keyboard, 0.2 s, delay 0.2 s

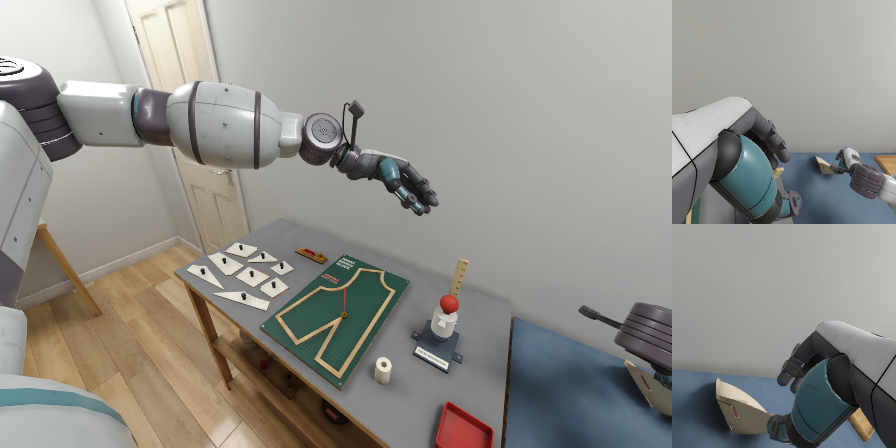R 701 496 280, 41 91 -6, 89 -38 25, 40, tips 21 28 153, 30 88 155, 6 88 154. L 181 199 458, 59 54 -60, -65 -13 -75, 40, tips 21 -28 153, 29 -88 155, 6 -88 155. Base. Camera 650, 0 48 88, 100 0 0

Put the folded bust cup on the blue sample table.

R> a2 r14 w1 x1
